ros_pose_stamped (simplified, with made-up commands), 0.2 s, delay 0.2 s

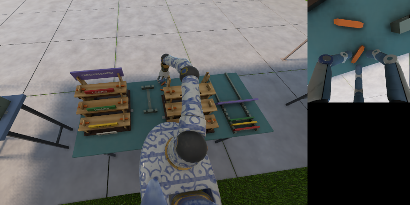R 679 -29 29, 0 0 -100, 80 60 0, 38, tips 0 -26 146, 24 14 146, -24 13 146. Base. Head -7 60. Camera 6 143 852, 49 -6 -87, -12 -99 0
pose: {position: {x: 0.6792, y: -0.0291, z: 0.0289}, orientation: {x: -0.448, y: -0.894, z: 0.001, w: 0.002}}
gripper: {position: 0.0382}
thumb: {thumb_x: 0.0000, thumb_y: -0.0264, thumb_z: 0.1462}
index: {index_x: 0.0239, index_y: 0.0136, index_z: 0.1461}
middle: {middle_x: -0.0238, middle_y: 0.0134, middle_z: 0.1461}
base: {forward: 0.0000, left: 0.0000, turn_left: 0.000}
head: {pan: -0.122, tilt: 1.052}

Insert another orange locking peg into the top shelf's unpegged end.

pose: {position: {x: 0.6785, y: -0.0290, z: 0.0141}, orientation: {x: -0.448, y: -0.894, z: 0.001, w: 0.001}}
gripper: {position: 0.0269}
thumb: {thumb_x: 0.0000, thumb_y: -0.0200, thumb_z: 0.1462}
index: {index_x: 0.0193, index_y: 0.0106, index_z: 0.1461}
middle: {middle_x: -0.0182, middle_y: 0.0104, middle_z: 0.1461}
base: {forward: 0.0000, left: 0.0001, turn_left: 0.000}
